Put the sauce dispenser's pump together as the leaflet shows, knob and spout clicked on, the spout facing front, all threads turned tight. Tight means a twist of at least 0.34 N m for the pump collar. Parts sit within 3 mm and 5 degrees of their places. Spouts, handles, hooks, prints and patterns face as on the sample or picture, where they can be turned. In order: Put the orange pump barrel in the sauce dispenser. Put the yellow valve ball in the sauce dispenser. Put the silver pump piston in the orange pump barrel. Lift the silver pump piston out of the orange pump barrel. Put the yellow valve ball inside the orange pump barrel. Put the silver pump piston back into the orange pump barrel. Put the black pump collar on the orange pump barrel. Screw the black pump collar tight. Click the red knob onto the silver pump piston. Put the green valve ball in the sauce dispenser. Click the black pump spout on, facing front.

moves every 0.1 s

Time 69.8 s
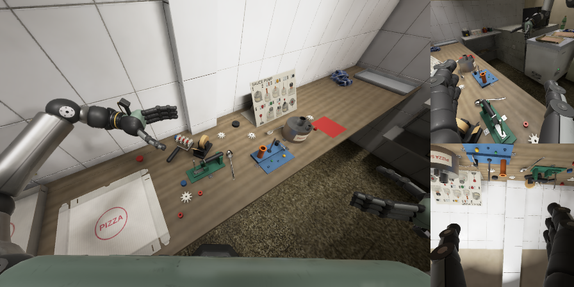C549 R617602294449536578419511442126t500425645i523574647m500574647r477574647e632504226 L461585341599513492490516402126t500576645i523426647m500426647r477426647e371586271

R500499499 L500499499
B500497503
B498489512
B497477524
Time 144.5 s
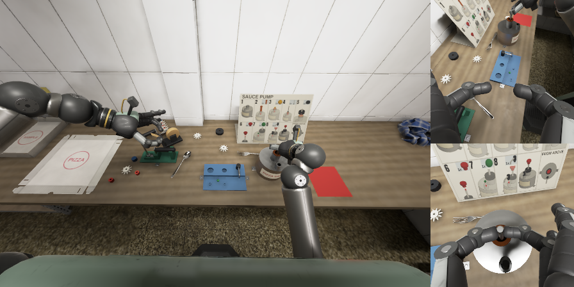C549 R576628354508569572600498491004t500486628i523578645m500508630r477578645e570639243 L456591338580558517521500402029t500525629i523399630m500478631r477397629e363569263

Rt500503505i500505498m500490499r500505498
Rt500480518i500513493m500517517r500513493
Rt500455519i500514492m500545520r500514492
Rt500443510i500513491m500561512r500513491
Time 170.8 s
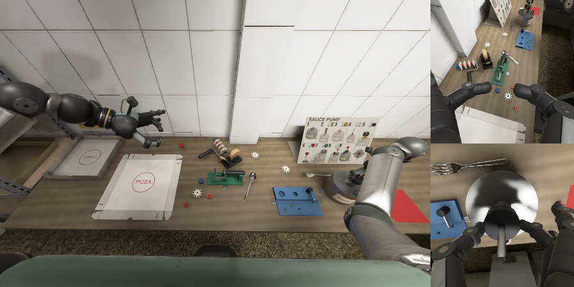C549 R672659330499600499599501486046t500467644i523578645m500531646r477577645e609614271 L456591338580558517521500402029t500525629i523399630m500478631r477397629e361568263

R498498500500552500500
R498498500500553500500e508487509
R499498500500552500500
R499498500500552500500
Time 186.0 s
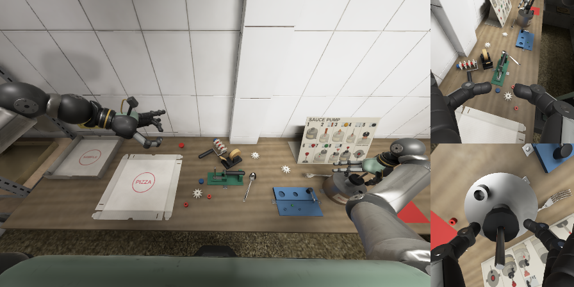C549 R672660330500600499416500554065t500457645i523602629m500540646r477602629e610609277 L456591338580558517521500402029t500525629i523399630m500478631r477397629e361568262

R499498499500447500500e508491502
R499498498500446500500e504495501
R499499498500447500500e502499500
R500499499500447500500e501500500
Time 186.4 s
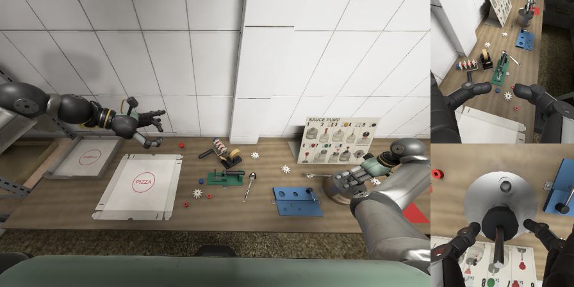C549 R672660330499600499406499466065t500457645i523602629m500540646r477602629e612607278 L456591338580558517521500402029t500525629i523399630m500478631r477397629e361568262

R500499499500447500500e501500500
R499498499501447500500e501498500
R499498499501463500500
R499499499500484500500
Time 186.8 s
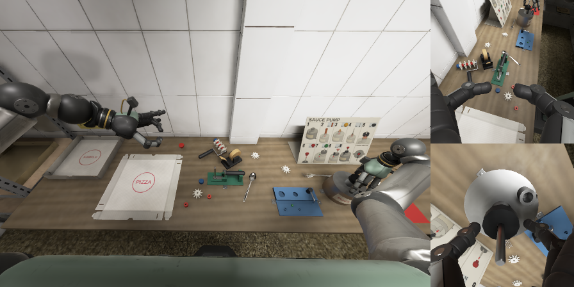C549 R672660330499600499444499417065t500457645i523602629m500540646r477602629e613606278 L456591338580558517521500402029t500525629i523399630m500478631r477397629e361568262

hold
hold
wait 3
R498499499
hold
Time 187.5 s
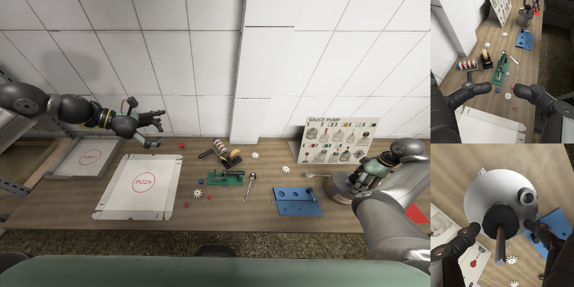C549 R671661330499600499445499416065t500457645i523602629m500540646r477602629e613606278 L456591338580558517521500402029t500525629i523399630m500478631r477397629e361568262

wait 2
Rt500502500m500498500
Rt500505500m500495500
hold
Rt500505500m500495500
Rt500505500m500495500
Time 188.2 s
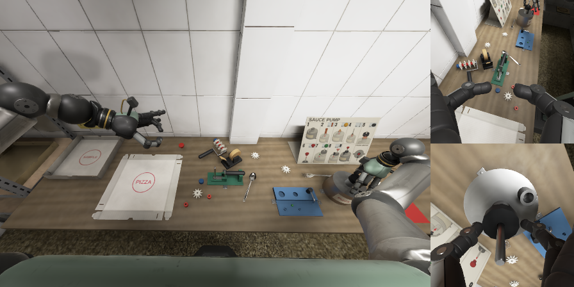C549 R671661330499600499445499416055t500462645i523602629m500535647r477602629e613606278 L456591338580558517521500402029t500525629i523399630m500478631r477397629e361568262

Rt500505500m500495500
Rt500505500m500495500
Rt500501500m500498500
R499498498t500511498i500497502m500483496r500497502
Rt500521494i500494505m500468489r500494505
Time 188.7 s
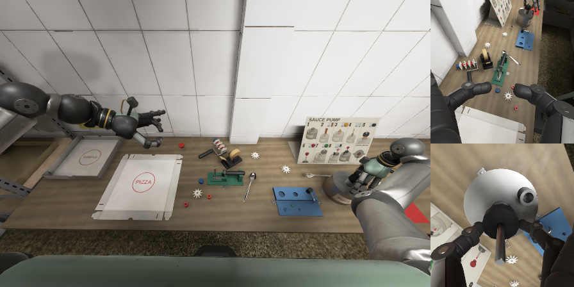C549 R671660330499600499445499416049t500464645i523601630m500531647r477601630e613606278 L456591337580558517521500402029t500525629i523399630m500478631r477397629e361568262

R499499498500504500500t500528491i500494505m500461483r500494505
R500498499500514499500i500494505m500462484r500494505
R500498498500525499500t500529491i500494505m500461484r500494505
R499498498500538500500i500493505r500493504
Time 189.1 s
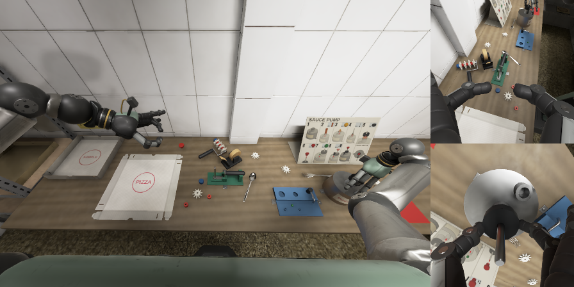C549 R671661330499600499424499435047t500465644i523593637m500530646r477593637e611608277 L456591337580558517521500402029t500525629i523399630m500478631r477397629e361568262

R500498498500546500500i500493504r500493504
R499498497500550500500i500493504r500493504
R499498497500551500500i500493504r500493504
R499498496500550500500i500493504r500493504
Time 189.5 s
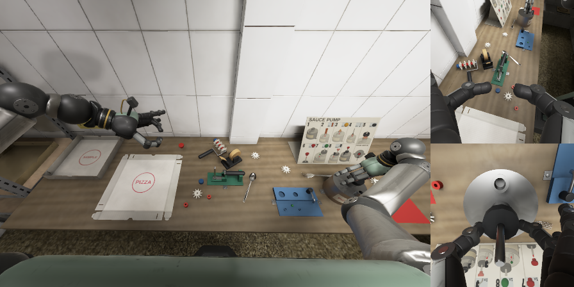C549 R671661330499600500400499503047t500465644i523585642m500530646r477584642e608612276 L456591337580558516521500402029t500525629i523399630m500478631r477397629e361568261

R498498496500551499500i500494503r500493503
R498498496499552500500
R497498495499551500500i500497501r500497502
R497498495500551500500
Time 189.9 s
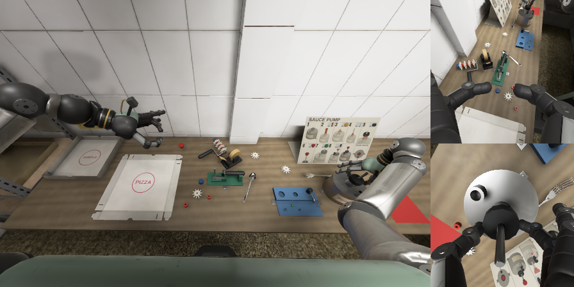C549 R672661330500600500430500572047t500466644i523579645m500530646r477579644e605615273 L456591337580558516521500402029t500525629i523399630m500478631r477397629e361568261

R496498496500550500500
R495498496499551500500
R495498496499551500500
R495498497500551500500
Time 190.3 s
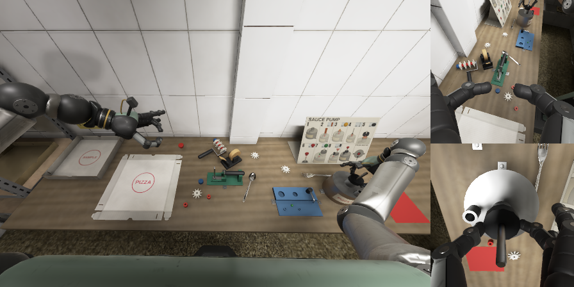C549 R672661330500600500500500600047t500467644i523578645m500531647r477578645e604617271 L455591337580558517521500402029t500525629i523399630m500478631r477397629e360568261

R495498497500550501500
R495498498500550501500
R495498499499551500500
R495498499499551500500
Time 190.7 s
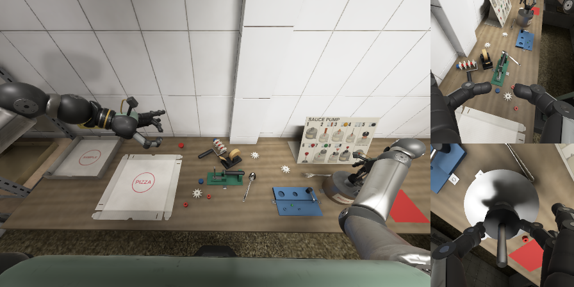C549 R672661330500600500562500579047t500467644i523578645m500531647r477578645e605617271 L455591337580558517521500402029t500525629i523399630m500478631r477397629e361568262

R495498499500551501500
R495498500500550501500
R496498501500550500500t500526492i500499500m500459482
R496498501500550500500
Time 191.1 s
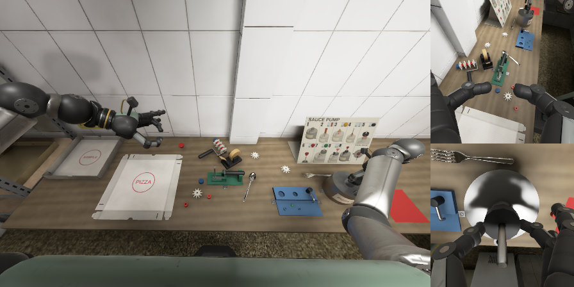C549 R672661330500600499600500504047t500467644i523578645m500531647r477578645e607616271 L456591338580558517521500402029t500525629i523399630m500478631r477397629e361568263

R497498501500551500500
R497498501500551501500
R498498501500546501500
R498498501500532500500
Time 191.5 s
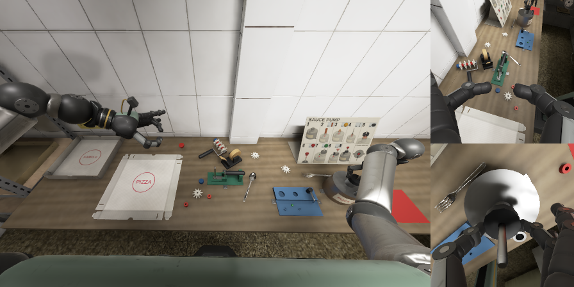C549 R671661330499600499579500439047t500467645i523577645m500531647r477578645e610613273 L456591338580558517521500402029t500525629i523399630m500478631r477397629e361569263

R499498501500520500500
R499498501501515500500
R499498500501515500500
R499498500500515500500
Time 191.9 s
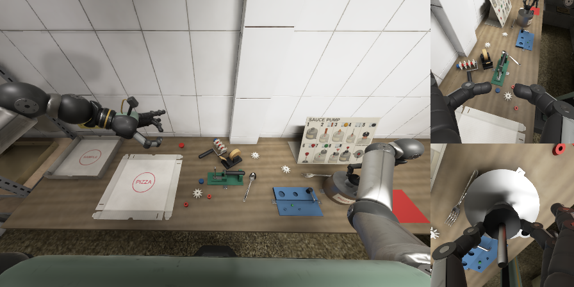C549 R671661330500600499564500423047t500467645i523577645m500531647r477578645e611612273 L456591338580558517521500402029t500525629i523399630m500478631r477397629e361568263

R499498501500514500500
R500498500501514500500e503492507
R500498500501515500500
R500498500500515500500
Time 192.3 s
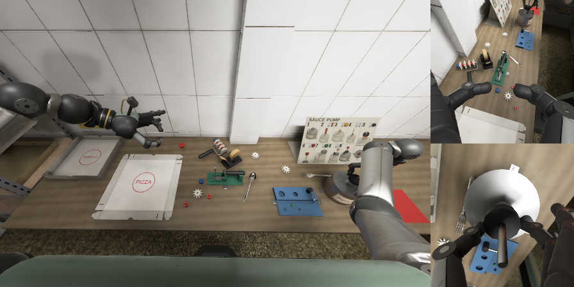C549 R671661330500600499543499410047t500467645i523577645m500531647r477578645e612609275 L456591338580558517521500402029t500525629i523399630m500478631r477397629e362568262

R500498500500514500500
R500498500500514501500
R500498499501515500500
R500498499501515500500
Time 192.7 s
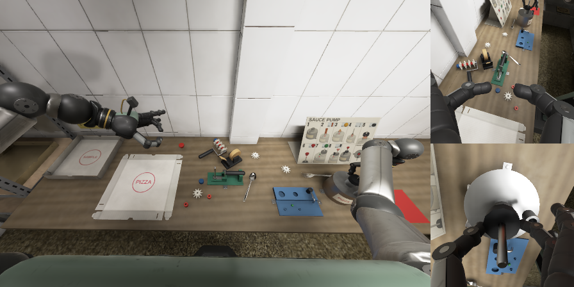C549 R671661330500600499522499403047t500467645i523577645m500531647r477578645e613608276 L456591338580558517521500402029t500525629i523399630m500478631r477397629e361568262

R500498499500514500500
R500498499500515500500e500498503
R500498499501515500500
R500498499501515500500
